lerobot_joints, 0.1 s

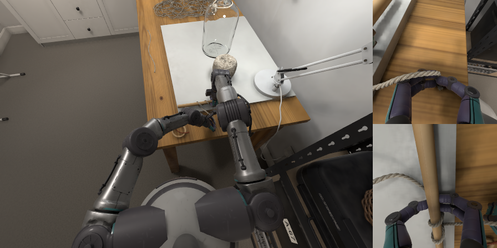R joints 105 0 -18 41 22 -66 168, 471 -222 775, 2 4 -100, -100 4 -2, 11, tips 0 -13 84, 8 9 84, -8 9 85. L joints 93 -19 56 52 -32 -28 45, 361 -206 763, 6 -69 -72, -100 -8 0, 0, tips 0 7 84, 8 -2 86, -8 -2 85. Torso joints 192. Camera 44 -13 1412, 47 -9 -88, -19 -98 0
{"right_j1.pos": 105.2, "right_j2.pos": -0.4, "right_j3.pos": -18.5, "right_j4.pos": 40.7, "right_j5.pos": 22.3, "right_j6.pos": -65.8, "right_j7.pos": 168.3, "right_grip.pos": 13, "right_thumb_x.pos": 0.0, "right_thumb_y.pos": -12.5, "right_thumb_z.pos": 83.8, "right_index_x.pos": 7.6, "right_index_y.pos": 9.2, "right_index_z.pos": 84.2, "right_middle_x.pos": -7.6, "right_middle_y.pos": 9.5, "right_middle_z.pos": 85.1, "left_j1.pos": 92.7, "left_j2.pos": -18.8, "left_j3.pos": 56.3, "left_j4.pos": 51.7, "left_j5.pos": -32.2, "left_j6.pos": -27.6, "left_j7.pos": 44.8, "left_grip.pos": 0, "left_thumb_x.pos": 0.0, "left_thumb_y.pos": 7.3, "left_thumb_z.pos": 84.3, "left_index_x.pos": 7.6, "left_index_y.pos": -2.2, "left_index_z.pos": 85.6, "left_middle_x.pos": -7.6, "left_middle_y.pos": -2.2, "left_middle_z.pos": 85.4, "t1.pos": 191.5}

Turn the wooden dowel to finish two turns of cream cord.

{"right_j1.pos": 104.5, "right_j2.pos": -0.3, "right_j3.pos": -18.4, "right_j4.pos": 40.2, "right_j5.pos": 22.3, "right_j6.pos": -65.6, "right_j7.pos": 168.4, "right_grip.pos": 0, "right_thumb_x.pos": 0.0, "right_thumb_y.pos": -1.8, "right_thumb_z.pos": 76.9, "right_index_x.pos": 7.6, "right_index_y.pos": 0.6, "right_index_z.pos": 79.5, "right_middle_x.pos": -7.6, "right_middle_y.pos": 0.5, "right_middle_z.pos": 79.8, "left_j1.pos": 92.7, "left_j2.pos": -18.7, "left_j3.pos": 56.3, "left_j4.pos": 51.7, "left_j5.pos": -32.2, "left_j6.pos": -27.6, "left_j7.pos": 44.9, "left_grip.pos": 0, "left_thumb_x.pos": 0.0, "left_thumb_y.pos": 1.8, "left_thumb_z.pos": 80.9, "left_index_x.pos": 7.6, "left_index_y.pos": 3.2, "left_index_z.pos": 82.4, "left_middle_x.pos": -7.6, "left_middle_y.pos": 3.1, "left_middle_z.pos": 82.1, "t1.pos": 191.5}
